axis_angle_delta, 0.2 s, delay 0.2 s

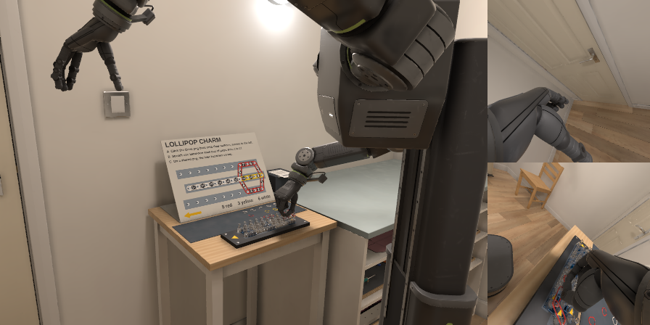R 173 -356 43, 0 0 -100, 77 64 0, 0, tips 15 35 92, 16 44 93, 6 38 53, -8 36 47, -18 35 43. L 568 71 461, 0 0 -100, -100 0 0, 81, tips 13 10 103, 18 -89 104, 3 -89 105, -11 -90 102, -24 -88 86. Base. Camera 238 682 466, 7 -97 -23, -100 -8 1

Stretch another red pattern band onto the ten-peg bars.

right position: -1.9 -0.7 -0.1; thumb: 0.1 0.7 -0.5; index: 0.1 -0.8 -0.5; middle: 0.0 0.0 0.0; ring: 0.0 0.0 0.0; little: 0.0 0.0 0.0
left position: 0.0 0.0 0.0; rotation: -0.36 -0.90 0.26 0.1
base: 0.0 0.0 0.0
